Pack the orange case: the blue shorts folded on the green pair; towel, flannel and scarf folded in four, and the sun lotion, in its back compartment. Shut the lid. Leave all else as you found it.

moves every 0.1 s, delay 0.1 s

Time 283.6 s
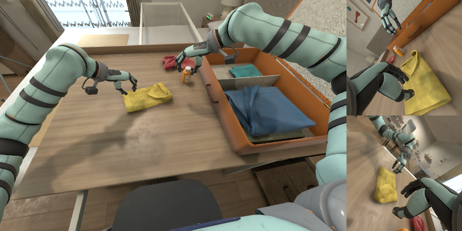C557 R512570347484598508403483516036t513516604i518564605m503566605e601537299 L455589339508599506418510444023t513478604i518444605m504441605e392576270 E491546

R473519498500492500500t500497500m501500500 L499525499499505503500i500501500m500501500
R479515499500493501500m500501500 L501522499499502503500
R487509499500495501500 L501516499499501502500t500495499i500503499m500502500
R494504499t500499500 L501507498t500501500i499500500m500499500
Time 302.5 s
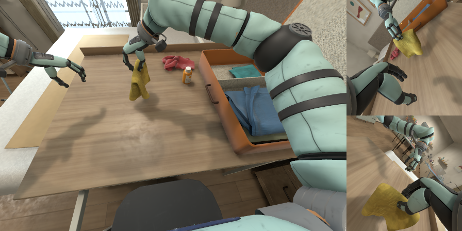C557 R467566345495600503400495502007t512532603i517550604m504552605e558530313 L411574334503600502420504440043t512489605i518433606m504432605e375560256 E491546

hold
hold
hold
hold
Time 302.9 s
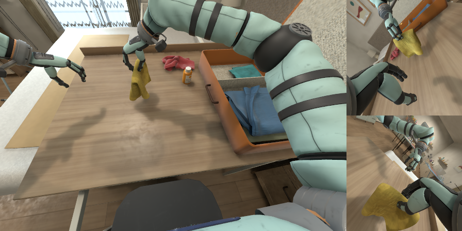C557 R467566345495600503400495502007t512532603i517550604m504552605e558530313 L411574334503600502420504440043t512489605i518433606m504432605e375560256 E491546

hold
hold
R508492500500504501500
R514485502500509501500
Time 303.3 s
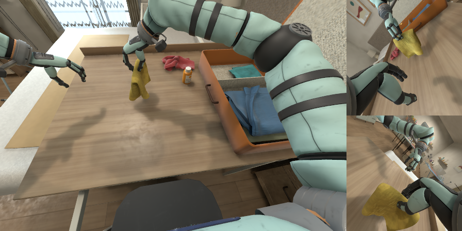C557 R467566345495600503400495503007t512532603i517550604m504552605e560530312 L411574334503600502420504440043t512489605i518433606m504432605e375560256 E491546

R520479504500513501500
R524475505501516501500
R525474505501517501500
R525475505500517501500
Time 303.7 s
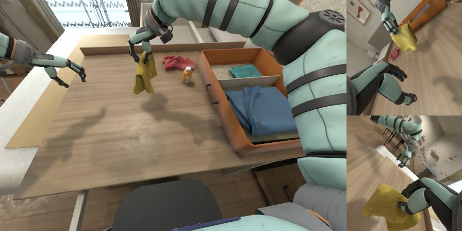C557 R475558347494600505402493521007t511532603i517550604m504552605e566524310 L411574334503600502420504440043t512489605i518433606m504432605e375560256 E491546

R525477506500517502500e518480489
R525480506501518502500
R525484506501518501500
R524488506500517501500
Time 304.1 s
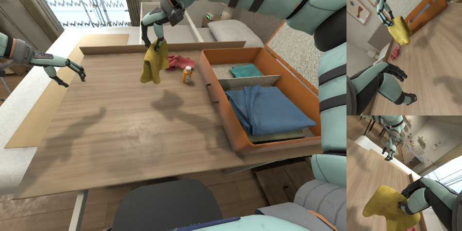C557 R485548350493599508412490546007t510532603i517550604m504552605e576514305 L411573334503600502420504440043t512489605i518433606m504432605e375559256 E491546

R524492506500517501500
R524494507501517500500
R523495507501517500500
R522496507500518501500
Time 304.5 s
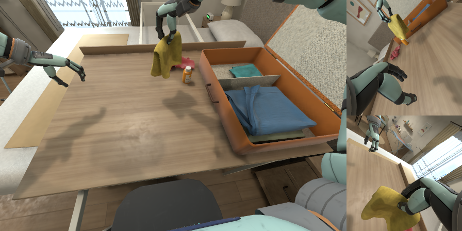C557 R497545354494599510429489570007t510532603i517549604m504552605e583508300 L411573334503600502420504440043t512489605i518433606m504432605e375559256 E491546

R522495507500518501500
R523495507500517500500
R522496507501517500500
R522496508501518500500
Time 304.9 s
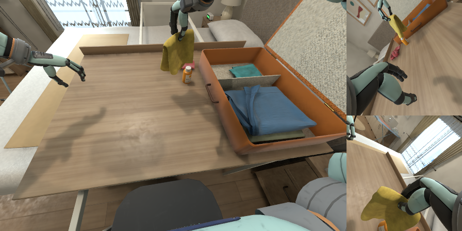C557 R505544357496599511448488584006t509532603i517549604m504552605e586506297 L411573334503600502420504440043t512489605i518433606m504432605e375559256 E491546

R522496508500518500500
R521496508500517500500
R521497508501517501500e500493496
R522497508501517501500
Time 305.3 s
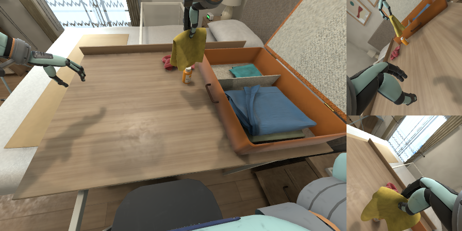C557 R515543361498599512472488595006t509532603i517549604m504552605e587503295 L411573334503600502420504440043t512489605i518433606m504432605e375559256 E491546

R522497507501518500500
R521498507500518500500
R520498508500517500500
R521498508501517500500
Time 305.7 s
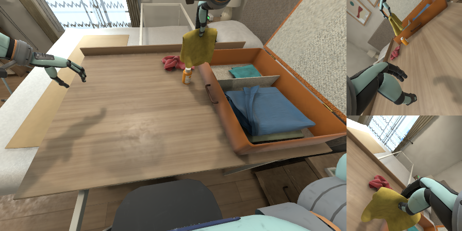C556 R525543366501599513501487599006t508532603i518549604m504553605e586501294 L410574334503600502420504440043t512489605i518433606m504432605e375560256 E491546

R521498508501518500500
R521498507501518500500
R521498507501517500500
R522498508500517501500
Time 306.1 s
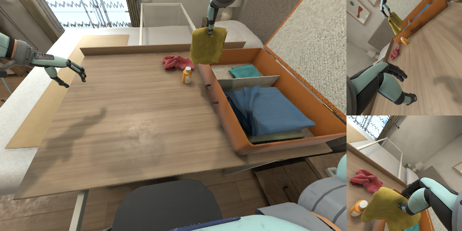C557 R534543370504599514528486595006t508532602i518549604m504553605e584499293 L410574334503600502420504440043t512489605i518433606m504432605e375560256 E491546

R523500508500518501500
R523501508501518500500
R524500508501517500500
R524501508501517500500
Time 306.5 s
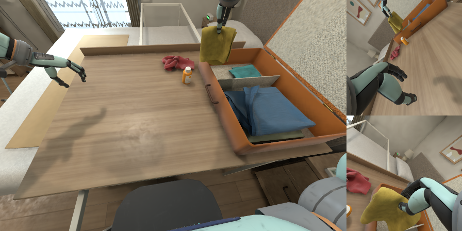C557 R544543374506599513552486584006t507532602i518549604m504553605e582499294 L410574334503600502420504440043t512489605i518433606m504432605e375560256 E491546

R523502508501518500500
R522503508501518500500
R522504508500517500500
R520504508501517500500
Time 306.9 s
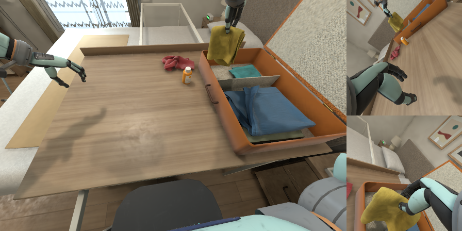C557 R553544378508599512570486570006t507532602i518549604m504552605e579500296 L410574334503600502420504440043t512489605i518433606m504432605e375560256 E491546

R518505507501517500500
R516506506501518500500
R513510505501518500500
R511515504501517500500
